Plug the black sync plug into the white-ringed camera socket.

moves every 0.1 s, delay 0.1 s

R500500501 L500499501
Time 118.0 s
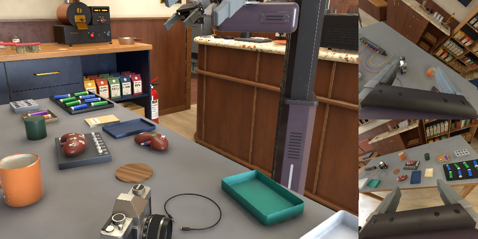C519 R498514565445550433428513568094e542418598 L505498394438549439422472556094e542405455

L501502499502498496500
L502508496506495490500
L503515492511491484500
L504521489515487480496
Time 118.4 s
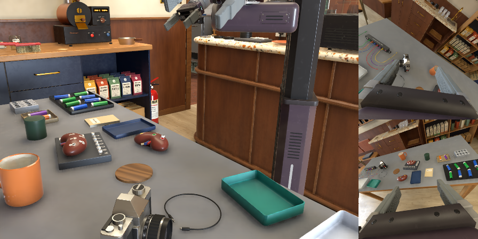C519 R498514565445550433428513568094e542418598 L506501392450561439415478548094e538403456

L505521490516485482500
L504517494513486489500
L503514495510487493500
L504514495508488494500
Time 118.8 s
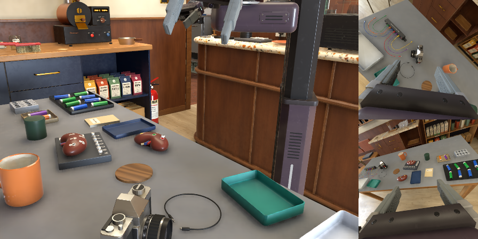C519 R498514565445550433428513568094e542418598 L507509388474580445404488527090e532404455

L501514497509489495500
L501520495511484497488
L503532489513474500500
L504543486514464503488
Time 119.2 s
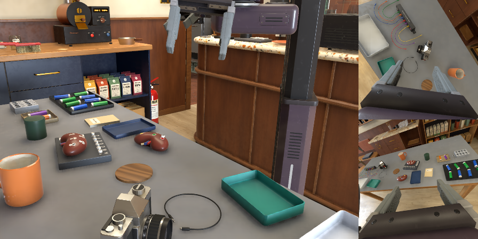C519 R498515565445550433428513569094e544418597 L508520385489589456401488500078e529416454

Re492497504 L504548484512460507500
L501554485510460511487
L500556485507460512500
L500557487506460512488
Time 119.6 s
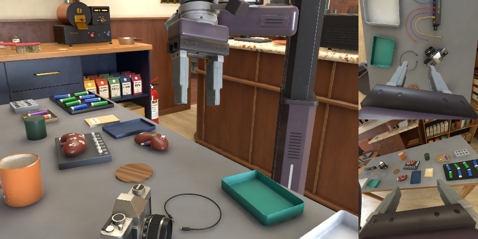C519 R498514565445550433428513568094e542418598 L508542378499595468420480444053e524435440

L500557487506462511500
L500558488508465508495
L499559488509469506500
L499557490511474505500
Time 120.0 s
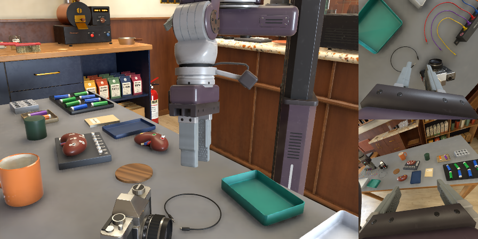C519 R498514565445550433428513568094e542418598 L507567373501598481461483410036e521459428

L498549492512478506500
L498537495512483506500
L498524497509489506500
L499513499505493505500
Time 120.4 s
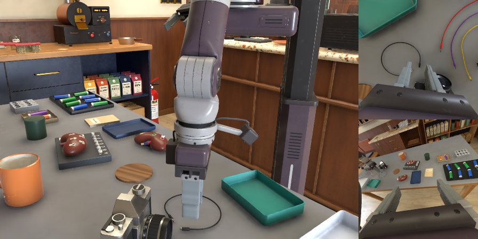C519 R498514565445550433428513568094e542418598 L506583370496600499486499401036e522480421

L500505500502497503500
Le503509503
hold
hold
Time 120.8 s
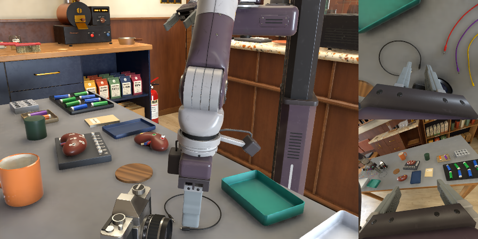C519 R498514565445550433428513568094e542418598 L506585370493600501488501401036e523484422

hold
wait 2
L501498500
hold
hold
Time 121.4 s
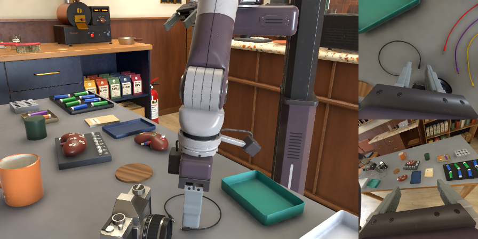C519 R498514565445550433428513568094e542418598 L506585370493600501488500401036e524484422

hold
L500500501500500500496
L501502500500499500500
L501503499500499500494
L501504499
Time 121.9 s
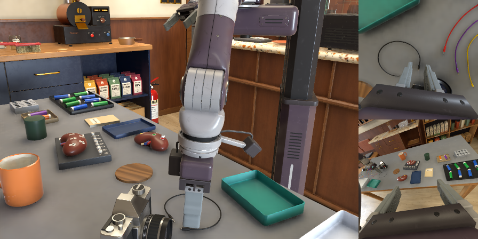C519 R498514565445550433428513568094e542418598 L506586370493600501489500401029e524485422

L501504500
L501504500499499500500
L500504500
L500504501500499500500
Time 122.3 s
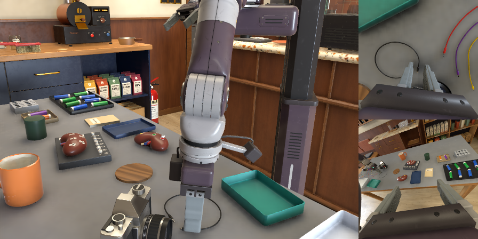C519 R498514565445550433428513568094e542418598 L507588369493600501490500400029e524488422

L500503501500499500497
L501502500
L500502501
L500502501
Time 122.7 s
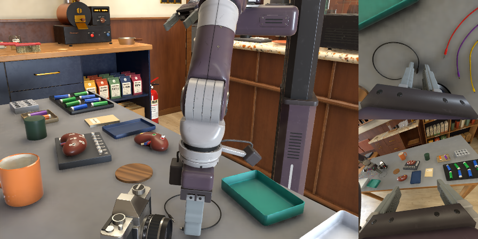C519 R498514565445550433428513568094e542418598 L507590369493600501491500400026e524489422

L500502501
L501502501
L500502501
L500502501
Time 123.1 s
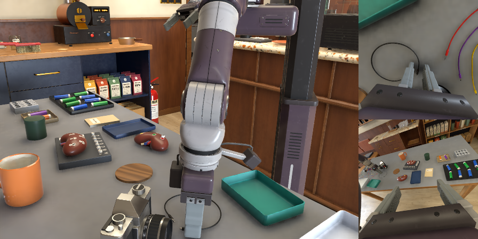C519 R498514565445550433428513568094e542418598 L507591369493600501491500400026e524491422

L500502501
L500499501
hold
hold
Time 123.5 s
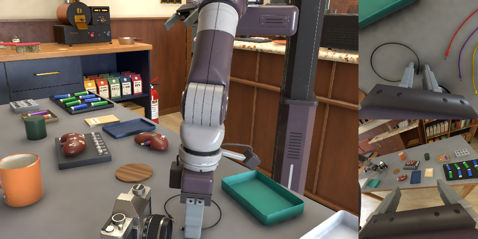C519 R498514565445550433428513568094e542418598 L507591369493600501491500400025e524491422

hold
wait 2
L501499501500500500475
hold
hold
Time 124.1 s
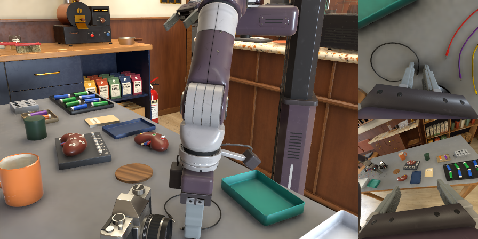C519 R498514565445550433428513568094e542418598 L507591369493600501491500400005e524491422

L500499501
L500497501500499501500
L499490502500496501500
L498484504500490501500
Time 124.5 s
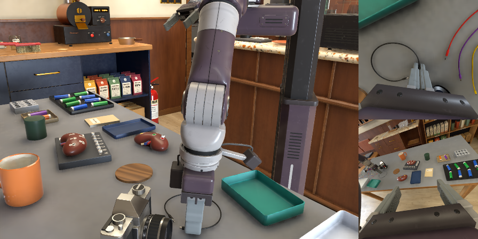C519 R498514565445550433428513568094e542418598 L507590369492600500493500400005e524489422

L497483507501481501500
L495485510502474501500
L494487513503471502500
L492490514502471502500
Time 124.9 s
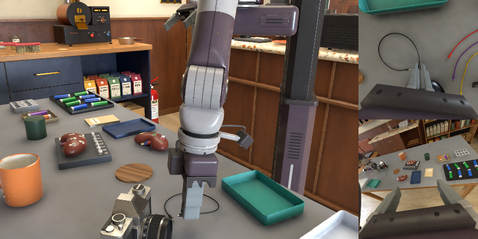C519 R498514565445550433428513568094e542418598 L505584373490600499527502404005e523479422

L492492515503471502500
L491494515503471502500
L491496514503471502500
L490497513503470503500
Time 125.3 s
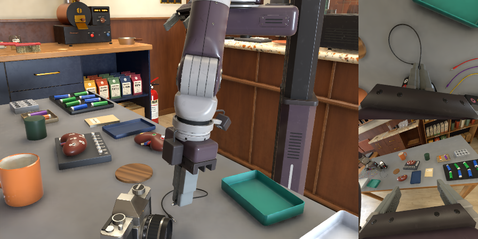C519 R498514565445550433428513568094e542418598 L501581379488599498565507424005e521473424

L490498512503471503500
L491500510503472503500
L492501507504473503500
L494501504504476502500
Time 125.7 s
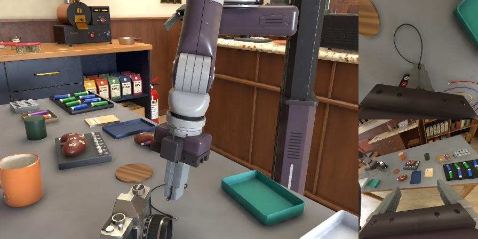C519 R498514565445550433428513568094e542418598 L497582382484599497590513458005e520471426

L495501502503481502500
L497500500501487502500
L499499500500493501500
hold
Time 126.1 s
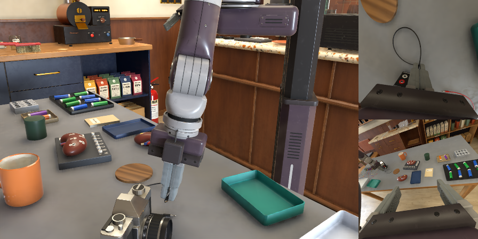C519 R498514565445550433428513568094e542418598 L495582383483598496596516478005e519471425

L500499501
hold
hold
hold
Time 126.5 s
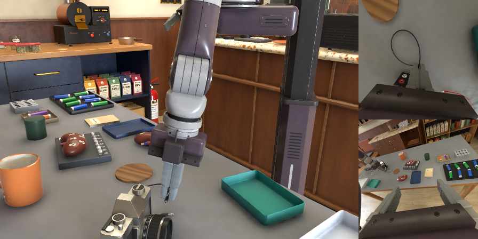C519 R498514565445550433428513568094e542418598 L495582383483598496596516478005e519471425

hold
hold
hold
hold
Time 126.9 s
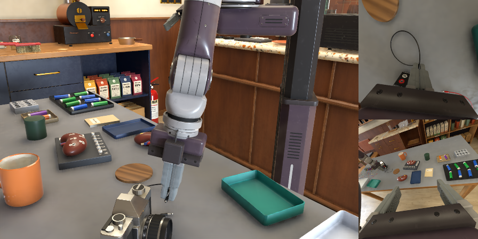C519 R498514565445550433428513568094e542418598 L495582383483598496596516478005e519471425

L496500501
L492501501
L488502501
L485503500500501500500
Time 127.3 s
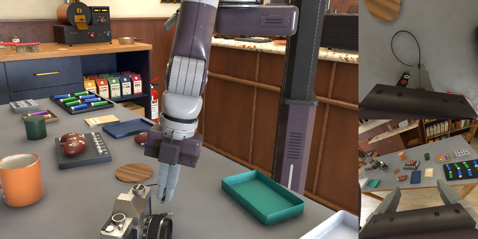C519 R498514565445550433428513568094e542418598 L492583383483598497596516478005e517472426

L485503498
L487503498
L491501496
L494500496
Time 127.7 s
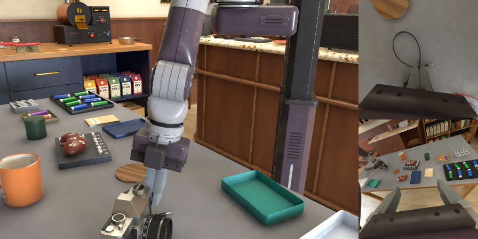C519 R498514565445550433428513568094e542418598 L487585381483599497596516477005e514476426

hold
hold
hold
hold
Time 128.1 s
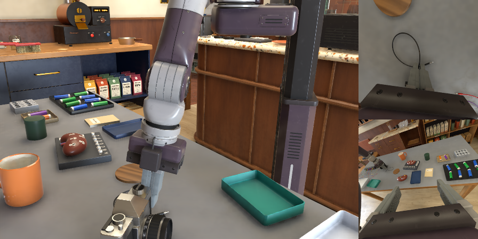C519 R498514565445550433428513568094e542418598 L486585381483598497596516477005e514476425

hold
hold
hold
hold
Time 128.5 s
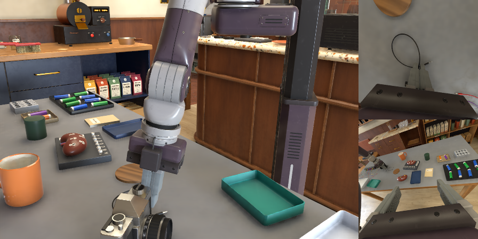C519 R498514565445550433428513568094e542418598 L486585381483598497596516477005e514476425

L500499498
L499499496500501499500
L499499496
L499500495
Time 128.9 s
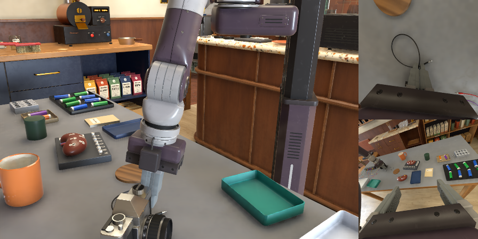C519 R498514565445550433428513568094e542418598 L486585380484599498596515476005e513477425

L499500494
L499500493
L498500492
L498500491
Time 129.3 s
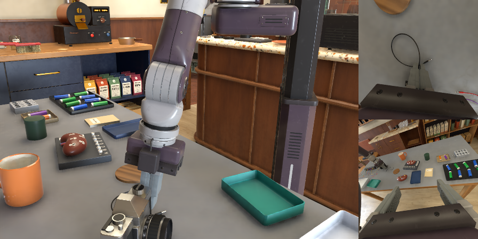C519 R498514566445550433428513568094e542418598 L486585379484599498596515476005e513479425

L498499491
L498499492498499501500
hold
hold
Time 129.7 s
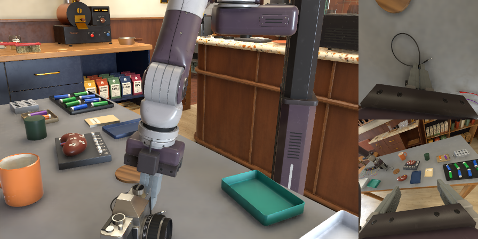C519 R498514566445550433428513568094e542418598 L485585379484599499596515477005e513480424

L499499495
L500499499
L501499500
L501499502
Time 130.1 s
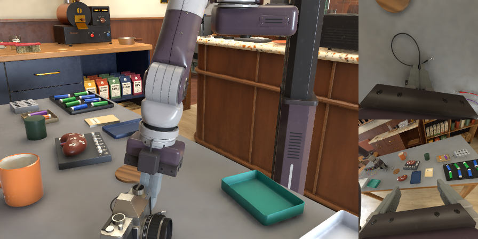C519 R498514565445550433428513568094e542418598 L485585379483599497596516477005e514478425

hold
hold
hold
hold
L501498502500500500517
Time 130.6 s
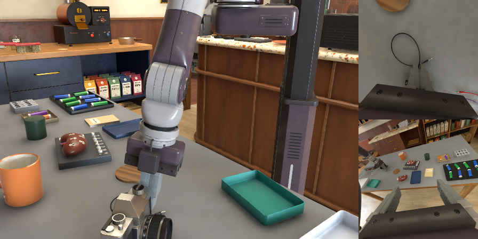C519 R498514565445550433428513568094e542418598 L485585379483599497596515477005e514478425

hold
hold
hold
L502494502500500500516
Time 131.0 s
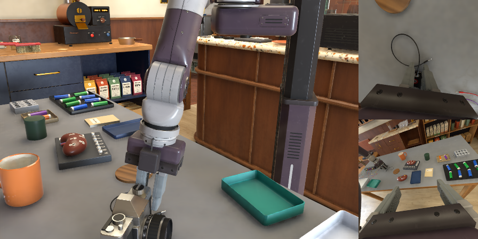C519 R498514565445550433428513568094e542418598 L486584379483599497596515477022e514477425

L504485507
L507475512500500500514
L509467518
Re501500500 L510464521500500500508e506461512
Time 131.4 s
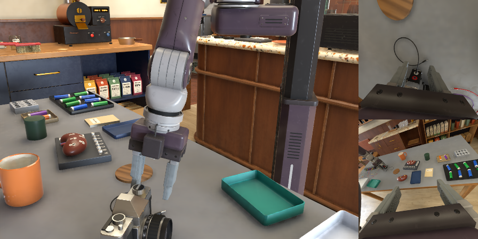C519 R498514565445550433428513568094e542418598 L488576383483599496596516477052e515466427

L511465521
L509471519
L507479515
L504486510
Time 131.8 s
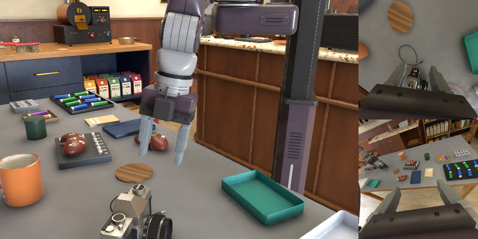C519 R498514565445550433428513568094e542418598 L492564391483598496596516477060e517452432

L502493505
hold
hold
hold
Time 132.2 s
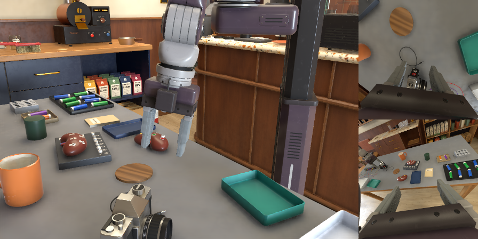C519 R498514565445550433428513568094e542418598 L492562392483599497596516477060e518450433

hold
hold
hold
hold
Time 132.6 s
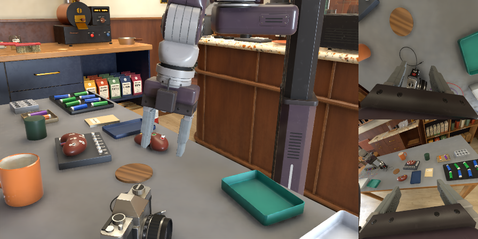C519 R498514565445550433428513568094e542418598 L492562392483599497596515477060e518450433

hold
hold
hold
hold
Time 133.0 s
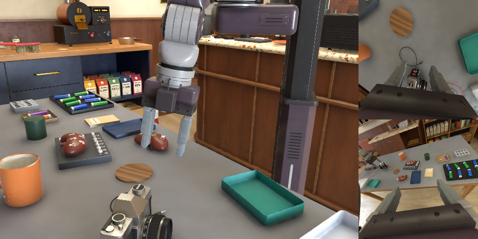C519 R498514565445550433428513568094e542418598 L492562392483599497596515477060e518450433

done
